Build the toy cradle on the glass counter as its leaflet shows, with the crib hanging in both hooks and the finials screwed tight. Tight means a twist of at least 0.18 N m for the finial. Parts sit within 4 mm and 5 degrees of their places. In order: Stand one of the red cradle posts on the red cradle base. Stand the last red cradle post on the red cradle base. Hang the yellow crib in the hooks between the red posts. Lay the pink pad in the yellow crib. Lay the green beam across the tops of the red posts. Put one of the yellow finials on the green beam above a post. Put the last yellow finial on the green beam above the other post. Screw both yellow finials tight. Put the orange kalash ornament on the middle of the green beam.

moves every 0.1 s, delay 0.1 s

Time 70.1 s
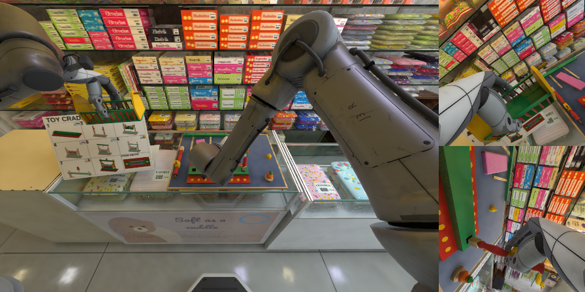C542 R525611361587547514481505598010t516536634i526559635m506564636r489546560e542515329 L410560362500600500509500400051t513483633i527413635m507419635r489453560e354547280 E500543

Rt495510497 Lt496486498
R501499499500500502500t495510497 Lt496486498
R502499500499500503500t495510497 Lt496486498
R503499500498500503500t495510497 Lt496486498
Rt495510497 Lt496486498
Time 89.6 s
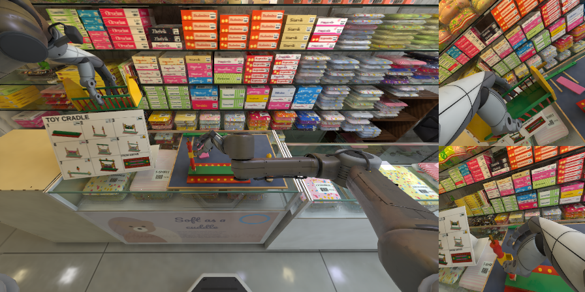C542 R479603362425566503505502600033t515526634i526575636m506575635r489544571e602582319 L414544362500600499509499400050t513483634i526413635m507419635r489453560e358539287 E500543

R528464501500499495500e522456502 L537483502t498486498e517479523
R530462501500499492500 L542491503500502500500t498486498e519480523
R532459502500499491500 L546495503499502499500t498486498e521481524
R533460503499499490500 L550497502499502499500t498486498e526483528
R534464503499499490500 L553498503499503500500t498486498e529486530
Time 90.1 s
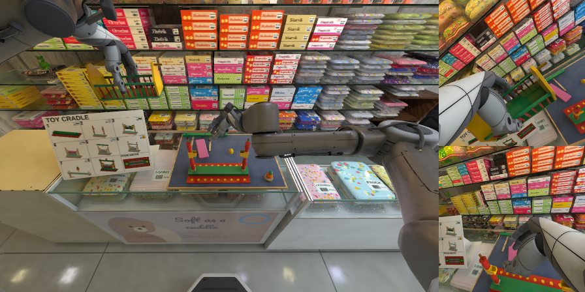C542 R495583363435576502504502600033t515526634i526575636m506575635r489544571e614555318 L437540364499600497506497400050t513483634i526413635m507419635r489453560e369528300 E500543

R535467503500499489500 L555499504t498486498e533489532
R538473503500499488500 L554499504500502500500t498486498e534484527
R541477503500499488500 L553499503500502500500t498486498e536485526
R544483503500499487500 L553499503499502499500t498486498e539491527
R546490504500499486500 L554499503499503499500t498486498e540489524
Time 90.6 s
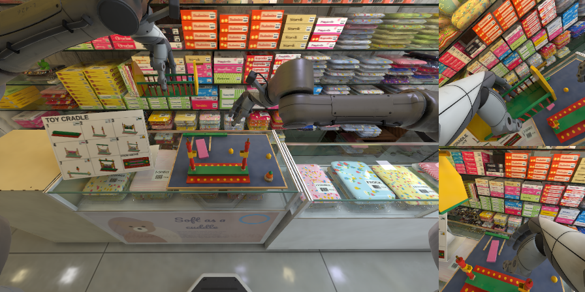C542 R518570365453588501503501600033t515526634i526575636m506575635r489544571e625533307 L467540367499600495502495400050t513483634i526413635m507419635r489453560e388520315 E500543

R546496505500499485500 L551501503t498485498e538485518
R546498505500499486500 L547505503500502500500t498485498e536489516
R546500504500499486500 L540510503500502500500t498486498e533501517
R547502504500499485500 L534517502500502499500t498486498e526509515
R548505505500499484500 L526525502t498486498
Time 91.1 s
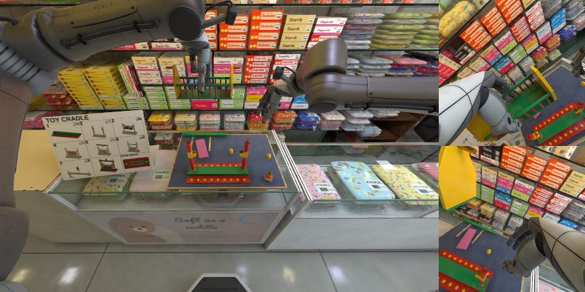C542 R544570368478598500501500600033t515526634i526575636m506575635r489544571e632526295 L491545369498600494498494400050t513483634i526413635m507419635r489453560e407516324 E500543

R548507505500500484500 L519531501t498486498
R542507504500500486500 L512537500t498486498
R531505502500499489500 L506545499t498486498
R520503501500500493500 L501549499500501500500t498486498
R507501500500500497500 L499551499t498486498
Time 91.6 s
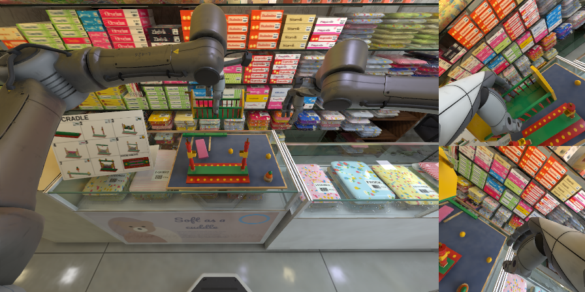C542 R566574371499600499500501600033t515526634i526575636m506575635r489544571e636525289 L498567369498600494497494400050t513483634i526413635m507419635r489453560e410529329 E500543

R500499499 L498552498t498486498
L498553498t498486498e497532503
L499552498t498486498e498530502
L499552498t498486498e499538502
L499552498t498486498e500545500
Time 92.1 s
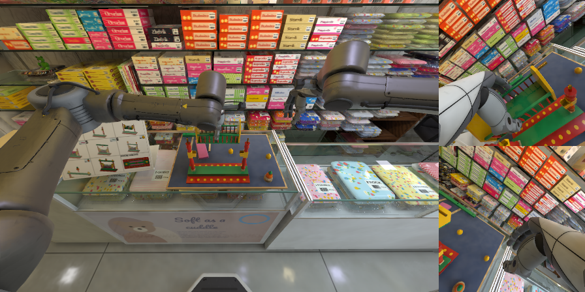C542 R567574371500600499500501600033t515526634i526575636m506575635r489544571e637525288 L498596369498600493497493400050t513483634i526413635m507419635r489453560e409547331 E500543

L498552499t498486498e499541498
L498548499t498486498e499532497
L498537498t498486498e502524498
L499523498t498485498e500515498
L499509499t498485498
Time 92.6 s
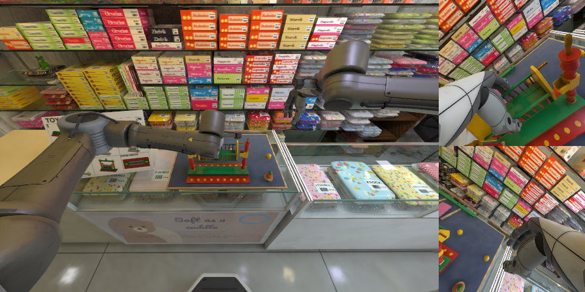C542 R567574371500600499500501600033t515526634i526575636m506575635r489544571e637525288 L498619369498600493497493400050t513482634i526413635m507419635r489453560e409563330 E500543

Lt498486498
Lt498486498
Lt498486498
Lt498486498
Lt498485498
R497499499 L498499499t498485498
R496499499 L497499500t498486498
Lt498486497
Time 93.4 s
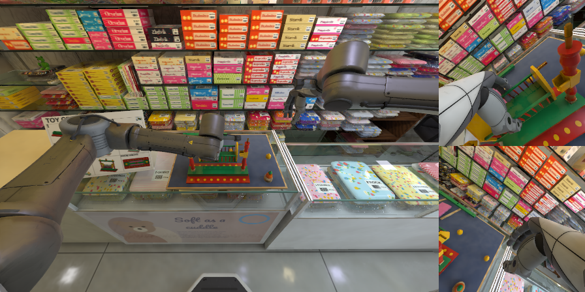C542 R566574371500600499500501600033t515526634i526575636m506575635r489544571e636525289 L498620369498600493497493400050t513482634i526413635m507419635r489453560e409563330 E500543

Lt498486497
R499498498 Lt498486498
Lt498486498
L499498497t498486498
L499498494t498485498
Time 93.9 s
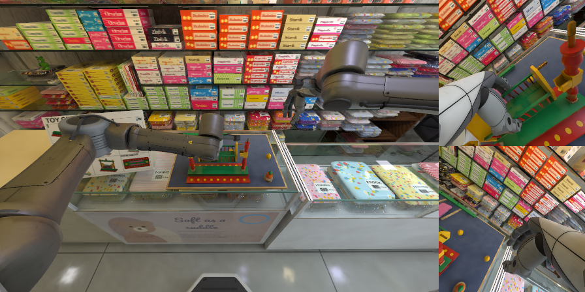C542 R566574371500600499500501600033t515526634i526575636m506575635r489544571e636525289 L497620369498600493497493400050t513483633i526413635m507419635r489453560e409563329 E500543

L499498491t498485498
L500498487501499499500t498486498
L500499485t498486498
L499500485500500500500t498486498
R499499499 L499501487t498486498
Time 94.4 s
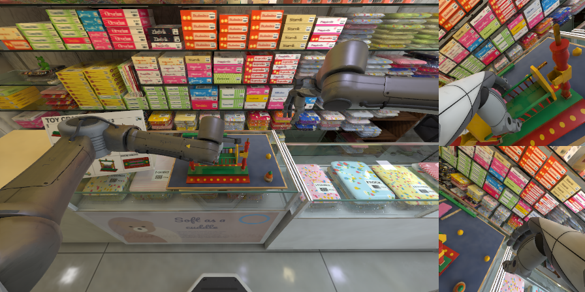C542 R566574371500600499500501600033t515526634i526575636m506575635r489544571e636525289 L498619364499600495498495400050t513482634i526413635m507419635r489453560e408564329 E500543

L499503490t498486498
L499505494t498485498
L499507497t498485498
L500508499t498486498
L499507499t498486498
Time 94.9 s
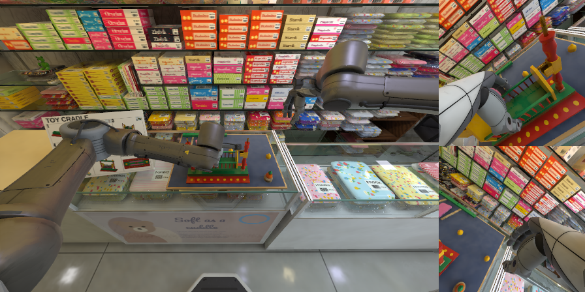C542 R566574371500600499500501600033t515526634i526575636m506575635r489544571e636525289 L498622361499600494497494400050t513482634i526413635m507419635r489453560e408567328 E500543

L499505499t498486498
L499503499t498485498
L499501499t498485498
Lt498485498
Lt498486498
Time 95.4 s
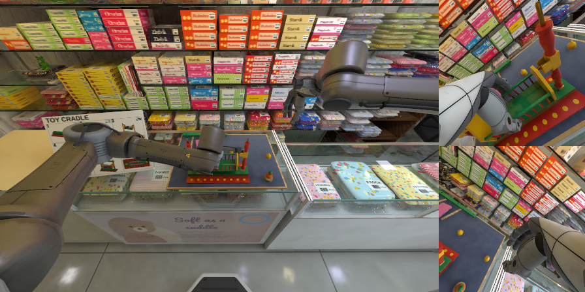C542 R566574371500600499500501600033t515526634i526575636m506575635r489544571e636525289 L498625361499600494498494400050t513483634i526413635m507419635r489453560e408568328 E500543

Lt498486498
Lt498485498
Lt499493499i500505500
Lt500500499i500501500m500501500
Lt500501500i500499500m500499500
hold
Lt500500501i500499500m500497500
Li500499500
Lt499504500i500495500m500493500
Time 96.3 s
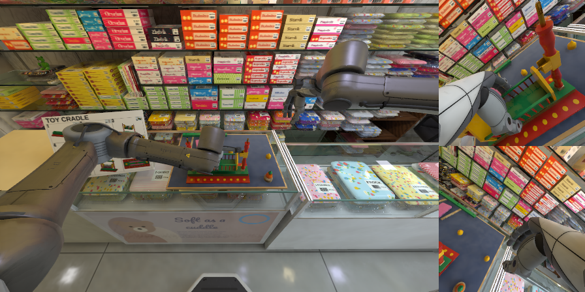C542 R566574371500600499500501600033t515526634i526575636m506575635r489544571e636525289 L498625361499600494498494400054t513485634i526411635m508418635r489453560e408568328 E500543

Lt499507499i500491500m499486500r500502505
Lt498510499i500487500m499481500
Lt498510500i500486500m498479500r500501506
Lt498511500i500487499m498479498r500501506
Li500491499m499484498
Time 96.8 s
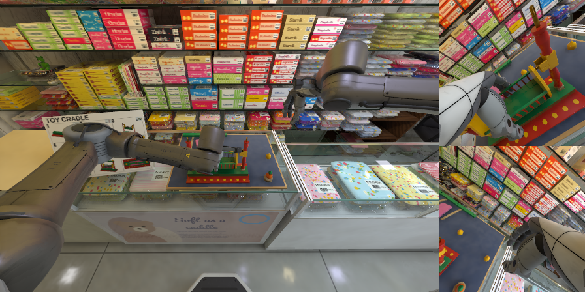C542 R566574371500600499500501600033t515526634i526575636m506575635r489544571e636525289 L498625361499600494498494400091t511499634i526391635m506392634r489455568e408568328 E500543

Li500501501m501500501r500501503
Li500506501m501508502
L499495498i500507501
L499487499m500504500r500500501e500490502
L499477499m500502500e499484503
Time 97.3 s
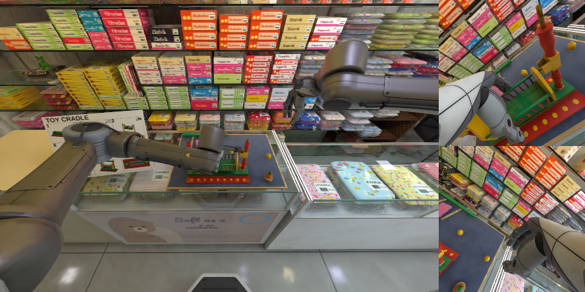C542 R566574371500600499500501600033t515526634i526575636m506575635r489544571e636525289 L498623361499600494498494400092t510503634i526395635m507394635r489456571e408567329 E500543

L499468499e499481503
L499465500500501500500t501495500i500504500m500503500e499478503
L497466504500503500500t501492500i500508500m500506500
L493472509500507500500t502490500i500510500m500509500
L490479516501512500500t501494500i500506500m500510500
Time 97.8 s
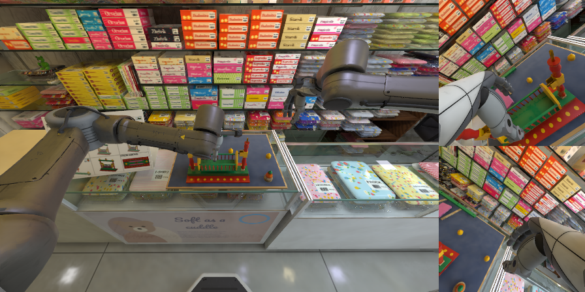C542 R566573371500600499500501600033t515526634i526575636m506575635r489544571e636525289 L496605363499600494492494400077t511495634i526403635m507401635r489456571e405555329 E500543

L488486522501515500500t501494500i500506500m500505500
L486490525501517500500t500499500i500501500m500501500
L485493526501518499500t500494500i500503500m500502500r500500499
L485494527502519499500t500499500m500501500r500501500e484493493
L485495527502519499500t500497500m500502500
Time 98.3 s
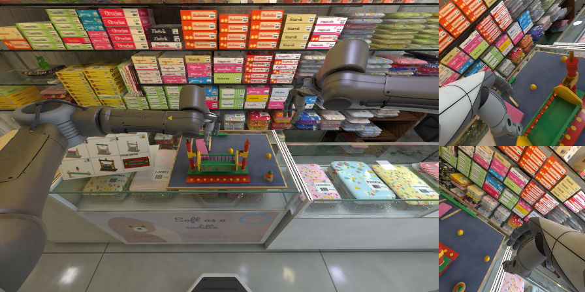C542 R566573371500600499500501600033t515526634i526575636m506575635r489544571e637525289 L490600377497600497460496408064t512488634i526409635m507408635r489456571e396550325 E500543

L485496525502517499500t500501500m500502500
L486498524501517499500
L486499525501517499500
L486501526502517499500r500499500
L486505525502517499500
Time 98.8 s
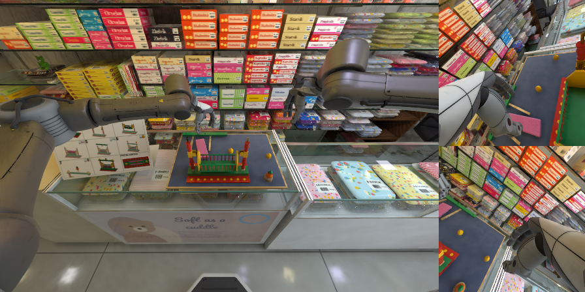C542 R566573371500600499500501600033t515526634i526575636m506575635r489544571e637525289 L483600392497600500432498426064t512489634i526409635m507409635r489457571e392548323 E500543

L486511524502517500500
L486516524502517500500
L486523525502517500500
L486531525502518500500
L486537524502518500500
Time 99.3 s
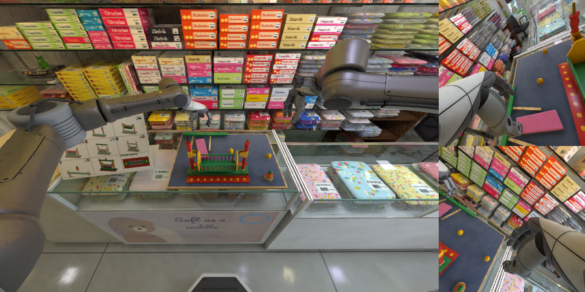C542 R566573371500600499500501600033t515526634i526575636m506575635r489544571e637525289 L475611406498600504412500453064t512489634i526409635m507409635r489456571e398554326 E500543

L487540524502517500500e533524513
L488538521502514500500
L491528515502511500500
L494518508501507501500
L497506502501503501500
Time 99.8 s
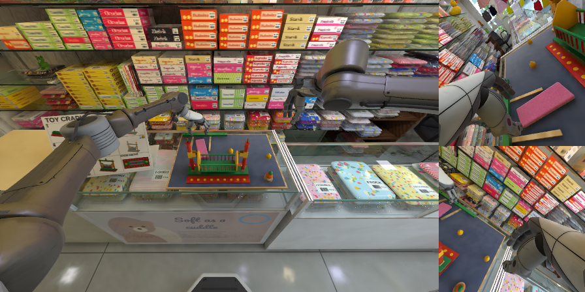C542 R566574371500600499500501600033t515526634i526575636m506575635r489544571e637525288 L470630417499600505403501475064t512489634i526409635m507409635r489456571e412565330 E500543

L499499499
hold
hold
hold
hold
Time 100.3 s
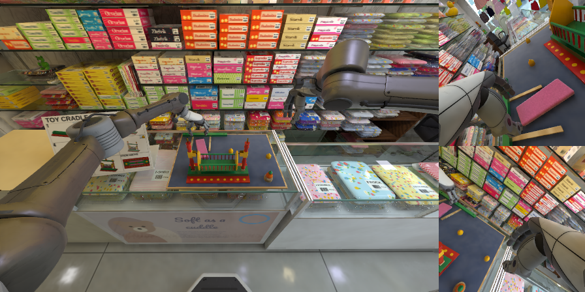C542 R566574371500600499500501600033t515526634i526575636m506575635r489544571e637525289 L470630417499600506403500476064t512489634i526409635m507409635r489456571e413565330 E500543

L500499498
hold
hold
hold
hold
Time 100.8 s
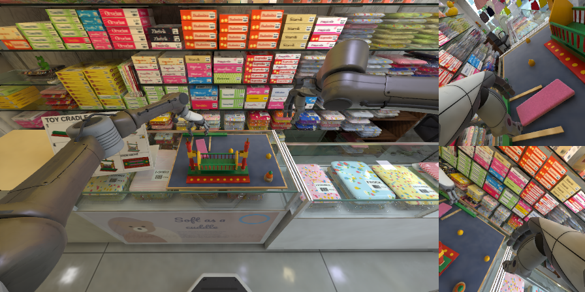C542 R566574371500600499500501600033t515526634i526575636m506575635r489544571e637525289 L470630417499600506403500476064t512489634i526409635m507409635r489456571e413565330 E500543

hold
hold
hold
hold
hold
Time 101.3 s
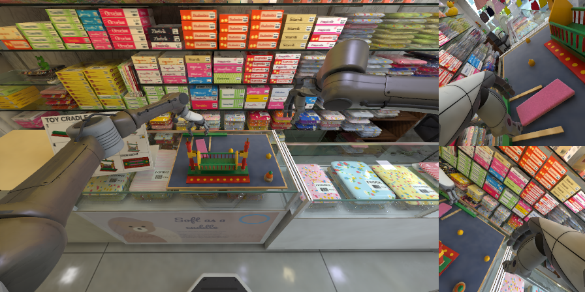C542 R566574371500600499500501600033t515526634i526575636m506575635r489544571e637525289 L470630417499600506403500476064t512489634i526409635m507409635r489456571e413565330 E500543

hold
hold
hold
hold
hold
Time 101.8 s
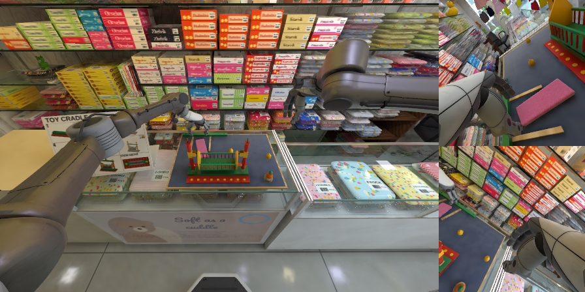C542 R566574371500600499500501600033t515526634i526575636m506575635r489544571e637525289 L470630417499600506403500476064t512489634i526409635m507409635r489456571e413565330 E500543

L501513498
L502525499
L501526499
L500521498500500501500
L499517498
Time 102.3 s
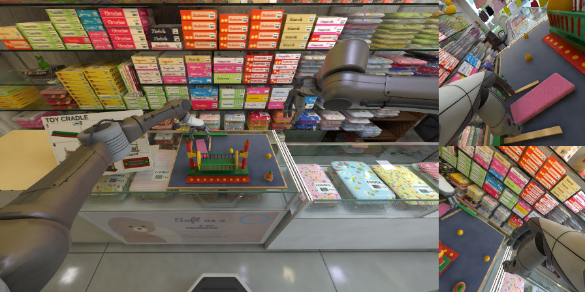C542 R566574371500600499500501600033t515526634i526575636m506575635r489544571e636525289 L471641417498600506403500476064t512489634i526409635m507409635r489456571e417571330 E500543

L499514498
L499508498
hold
hold
Lt500498500i500502500m500502500
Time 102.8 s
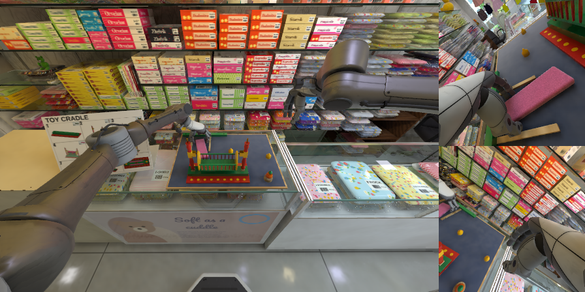C542 R566574371500600499500501600033t515526634i526575636m506575635r489544571e636525289 L471645417498600506403500476063t512488634i526409635m507409635r489456571e420574330 E500543

Lt501495500i500506500m500505500
Lt501491500i500509500m500508500
Lt501491500i500511500m500510500
Lt500501500i500505500m500501500
Lt500498500i499500500m500501499
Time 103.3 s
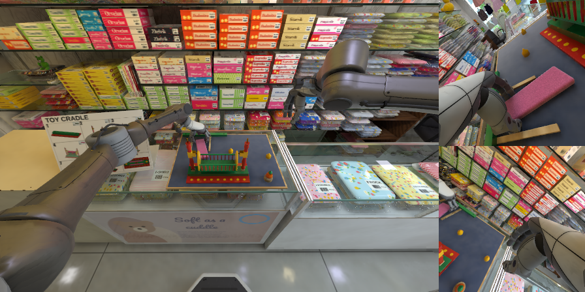C542 R566574371500600499500501600033t515526634i526575636m506575635r489544571e636525289 L471645417498600506403500476051t513484634i526416636m507416636r489456571e420574330 E500543

Lt501491499i499501500m500502499r500500498
Lt501486499i499504500m500505499r500500497
Lt501487498i500505499m500506499r500500497
L499500498t501487498i500507499m500508498r500500497
Lt501487498r500500497
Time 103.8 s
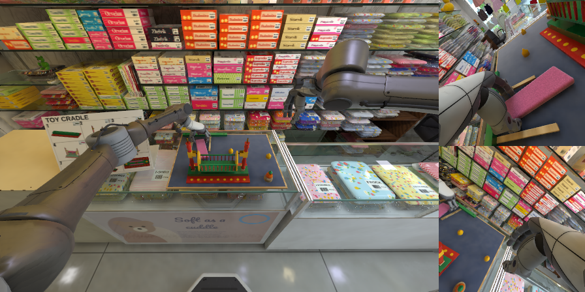C542 R566574371500600499500501600033t515526634i526575636m506575635r489544571e637525289 L471645417498600506403500476050t513481634i526416635m507416635r489456568e420574330 E500543

Lt501487498r500500497
Lt501487498r500499497
Lt501487498r500499497
Lt501487498r500499497
Lt501487498r500499497
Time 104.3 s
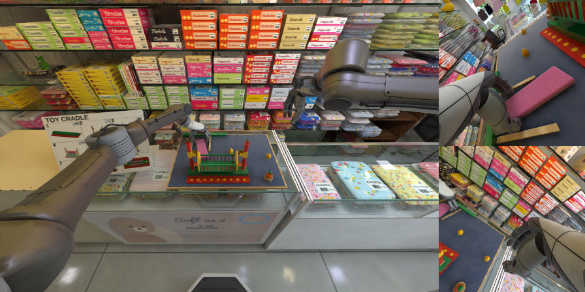C542 R566574371500600499500501600033t515526634i526575636m506575635r489544571e636525289 L471645417498600506403500476050t513481634i526416635m507416635r489455563e419574330 E500543

L499495498t501487498
L499489497t501487498r500499498
L499481497t501487498m500508499r500499499e497489502
L499475497t501487498e496485502
L500470497500499500500t501487498
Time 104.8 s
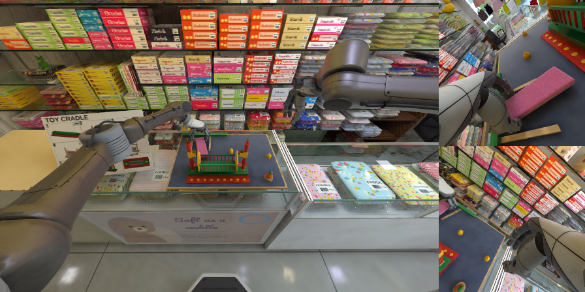C542 R566574371500600499500501600033t515526634i526575636m506575635r489544571e637525289 L471638417498600506403500476049t513482634i526416635m507416635r489453560e416570330 E500543

L500467496500498500500t501487498
L501466493500497500500t501487498
L501464492500495500500t501487498
L500463491500495500500t501487498
L501462490500495500500t501487498e487478497
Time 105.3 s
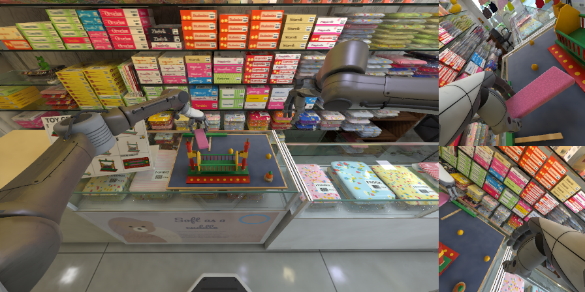C542 R566574371500600499500501600033t515526634i526575636m506575635r489544571e637525289 L472619414497600506405499469049t513482634i526416635m507416635r489453560e406560329 E500543

L501461490500495500500t501487498e490476499
L501462490500494500500t501487498e491477498
L502463490500494500500t501487498
L502463490500494500500t501487498
L502467488500493500500t501487498
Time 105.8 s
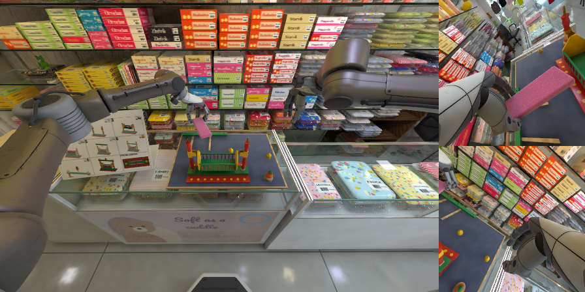C542 R566573371500600499500501600033t515526634i526575636m506575635r489544571e637525289 L473598409496600507409499459049t513482634i526416635m507416635r489453560e399546326 E500543

L502470486500492500500t501487498
L503474484501491500500t501487498
L503478483501490501500t501487498
L503482484500490501500t501487498
L503486485500490500500t501487498
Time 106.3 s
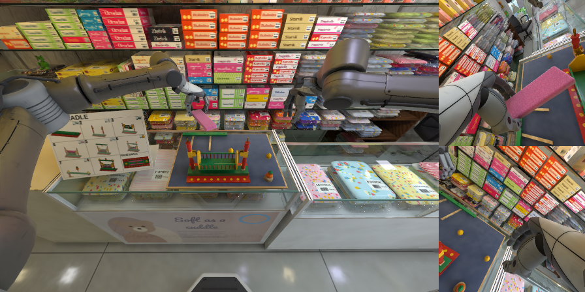C542 R566573371500600499500501600033t515526634i526575636m506575635r489544571e637525289 L475585402493600507418499443050t513482634i526416635m507416635r489453560e393537323 E500543

L503490485500491500500
L503491484500491501500
L503493483501489501500
L504494482501489501500
L504496482500489501500e499495499
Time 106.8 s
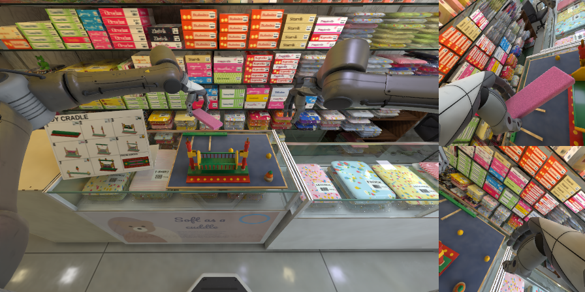C542 R566573371500600499500501600033t515526634i526575636m506575635r489544571e637525289 L477581393491599507431499428050t513482634i526416635m507416635r489453560e390533320 E500543

L504498481500488501500e501494500
L504499481501487501500
L504500481501488501500
L504501481500488501500
L504502482500489501500
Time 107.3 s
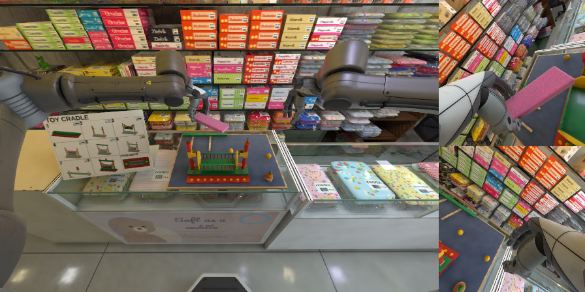C542 R566574371500600499500501600033t515526634i526575636m506575635r489544571e637525289 L479581383488599505450499414050t513482634i526416635m507416635r489453560e390532320 E500543

L504502483501489501500
L503503484501490501500
L503504483500490501500
L504506481500488501500
L505513478501486501500
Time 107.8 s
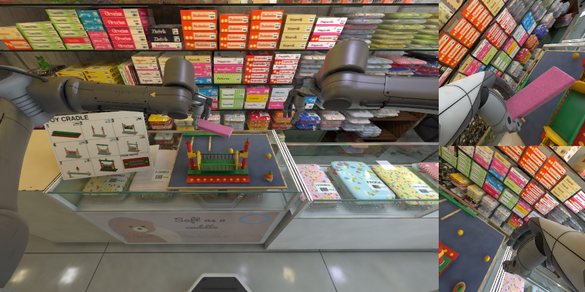C542 R566574371500600499500501600033t515526634i526575636m506575635r489544571e637525289 L481584374486599504469500405050t513482634i526416635m507416635r489453560e393532322 E500543

L506520475501483502500
L506527475500484502500e520511512
L505531478500486501500e519516511
L503527483501489501500e515516509
L502520487500492501500
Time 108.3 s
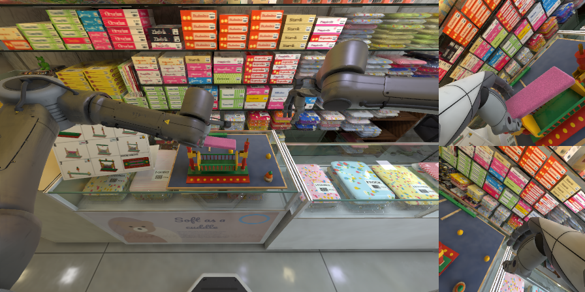C542 R566574371500600499500501600033t515526634i526575636m506575635r489544571e636525289 L484598363484599502497501400049t513482634i526416635m507416635r489453560e401539327 E500543

L501512492500496501500
hold
hold
hold
hold
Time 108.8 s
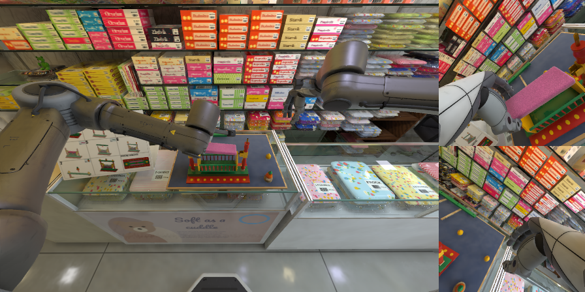C542 R566574371500600499500501600033t515526634i526575636m506575635r489544571e636525289 L485601361483599501500501400049t513482634i526416635m507416635r489453560e404541328 E500543

hold
L499499499500499500500
hold
hold
hold
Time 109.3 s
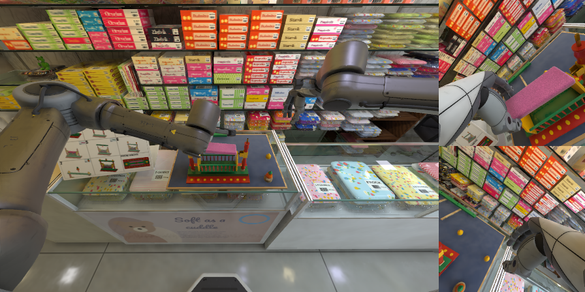C542 R566574371500600499500501600033t515526634i526575636m506575635r489544571e636525289 L485601361483599501501501400049t513482634i526416635m507416635r489453560e404541328 E500543

hold
hold
hold
hold
hold
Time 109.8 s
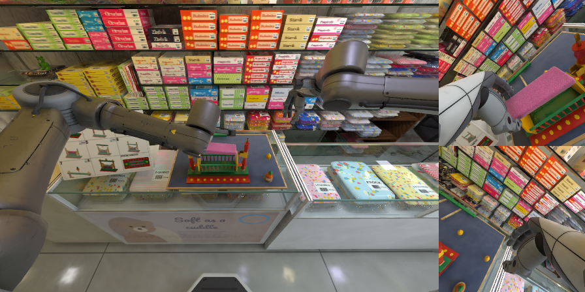C542 R566574371500600499500501600033t515526634i526575636m506575635r489544571e636525289 L485601361483598501501501400049t513482634i526416635m507416635r489453560e404541329 E500543

L499499499500501502500
L500498499501501505500
L502499499502500508500
L504503499502500510500
L505511499501501511500
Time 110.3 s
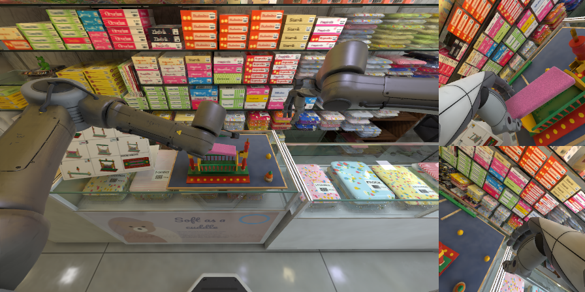C542 R566574371500600499500501600033t515526634i526575636m506575635r489544571e637525289 L485602361472596503500503400049t513482634i526416635m507416635r489453560e410540331 E500543

L505518499500500510500e523497508
L502519499500500506500e518494505
L500517499e511499502
L499518498e505508501
L498517499
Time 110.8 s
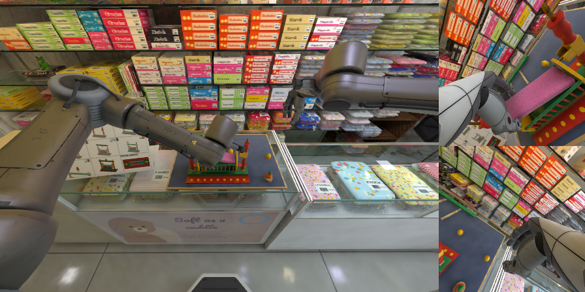C542 R566573371500600499500501600033t515526634i526575636m506575635r489544571e636525289 L486611361463593503499503400049t513482634i526416635m507416635r489453560e418539333 E500543

L499514499
L500512499
L499509498
L499505499
L499502499
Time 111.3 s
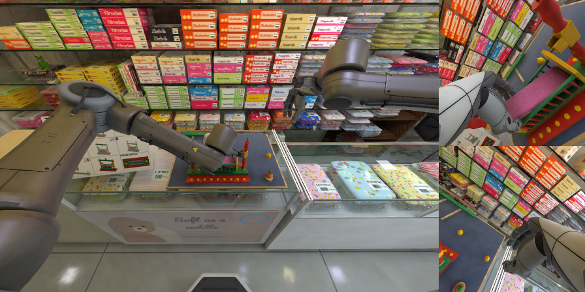C542 R566573371500600499500501600033t515526634i526575636m506575635r489544571e636525289 L486617361463593503499503400050t513482634i526416635m507416635r489453560e419544333 E500543

hold
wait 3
L498499499
hold
hold
hold
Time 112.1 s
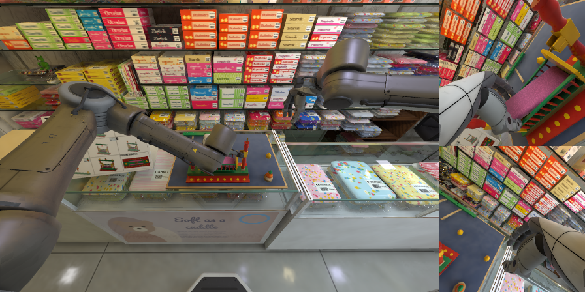C542 R566573371500600499500501600033t515526634i526575636m506575635r489544571e636525289 L486617362463593503499503400050t513482634i526416635m507416636r489453560e418544333 E500543

Lt502493499i500503500m499504499
Lt500501500i500501500m500501500
Li500499500m500499500
hold
Lt500499500i500498500m500499500
Lt500501500m500499500
Lt499505500i500495500m500494500
Lt499507500i500493500m500492500r500502505
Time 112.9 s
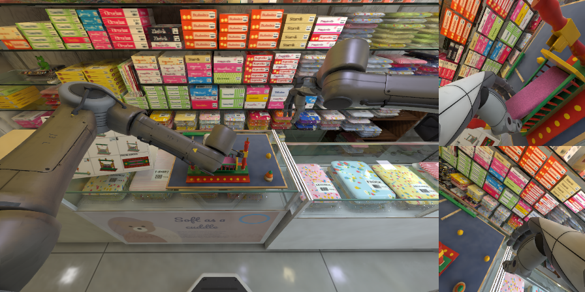C542 R566573371500600499500501600033t515526634i526575636m506575635r489544571e636525289 L486617362463593503499503400054t513484634i526414635m507414636r489453560e418544333 E500543

Lm500494500r500503507
Lr500502508
Li499499500r500501506
hold
L499495499r500500502
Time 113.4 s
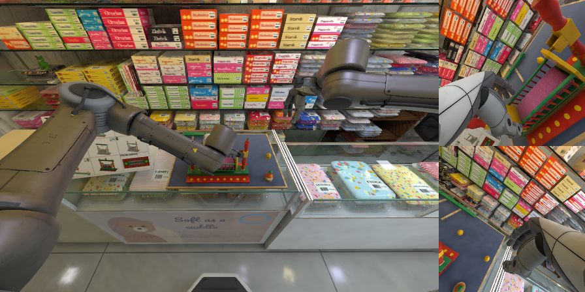C542 R566573371500600499500501600033t515526634i526575636m506575635r489544571e636525289 L486617362463593503499503400068t512491634i526407635m507407636r489457570e418544333 E500543

L499488499
L499478499
L499468499e498479498
L498465503500500499500t501496500i500504500m500504500e496477497
L497468511500500497500t501493500i500507500m500507500e490480495
